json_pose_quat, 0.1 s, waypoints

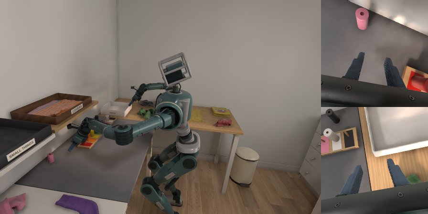R 449 -330 144, 58 1 -81, 1 -100 0, 52. L 617 351 71, 56 11 -82, 18 -98 0, 42. Base. Camera -22 1230 732, 11 -93 -35, -99 -14 6
{"right": {"position": [0.449, -0.330, 0.144], "rotation": [0.004, -0.952, -0.006, -0.306], "gripper": 0.052}, "left": {"position": [0.617, 0.351, 0.071], "rotation": [0.028, -0.950, -0.088, -0.297], "gripper": 0.042}, "base": [0.000, 0.000, 0.000]}

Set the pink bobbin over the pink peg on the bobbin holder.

{"right": {"position": [0.449, -0.329, 0.144], "rotation": [0.008, -0.952, 0.000, -0.307]}, "left": {"position": [0.655, 0.389, 0.069], "rotation": [0.036, -0.948, -0.114, -0.296]}}
